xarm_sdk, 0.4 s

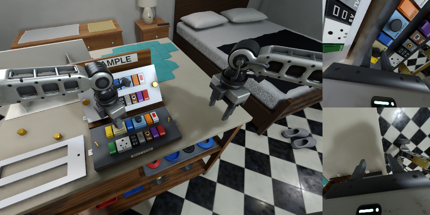R 420 -260 117, 1 0 -100, -96 -26 -1, 62. L 449 107 70, 0 0 -100, -82 -57 0, 25. Base. Head -8 48. Camera 118 -11 505, 66 -9 -75, -14 -99 0
right.set_servo_cartesian([420.2, -260.4, 116.9, -179.7, -0.2, -74.7])
right.set_gripper_position(478)
left.set_servo_cartesian([448.7, 107.3, 69.5, 179.8, -0.1, -55.1])
left.set_gripper_position(192)
base.move(0.0, 0.0, 0.0)
head.move(-8.0, 48.3)

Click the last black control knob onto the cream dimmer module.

left.set_servo_cartesian([448.5, 107.4, 59.5, 179.8, -0.1, -55.1])
left.set_gripper_position(0)
